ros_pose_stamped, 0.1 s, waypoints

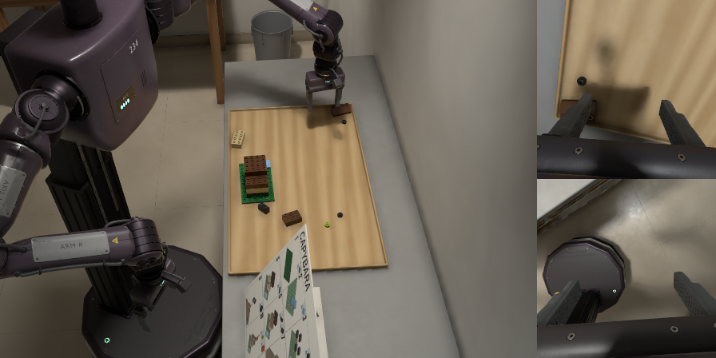R 306 -297 114, 0 0 -100, 0 -100 0, 110. L 433 523 105, -1 -1 -100, -82 -58 1, 80. Base. Camera 824 -846 1286, -27 63 -73, 93 37 -3
right_pose: {position: {x: 0.3059, y: -0.2969, z: 0.1136}, orientation: {x: 1.000, y: 0.000, z: -0.002, w: 0.000}}
right_gripper: {position: 0.1100}
left_pose: {position: {x: 0.4332, y: 0.5227, z: 0.1046}, orientation: {x: 0.888, y: -0.461, z: 0.000, w: 0.005}}
left_gripper: {position: 0.0796}
base: {forward: 0.0000, left: 0.0000, turn_left: 0.000}

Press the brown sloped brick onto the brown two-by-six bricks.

right_pose: {position: {x: 0.3061, y: -0.2978, z: 0.1131}, orientation: {x: 1.000, y: 0.001, z: 0.001, w: -0.001}}
left_pose: {position: {x: 0.4535, y: 0.5865, z: 0.0811}, orientation: {x: 0.896, y: -0.444, z: -0.001, w: 0.000}}
base: {forward: -0.0003, left: 0.0002, turn_left: 0.000}
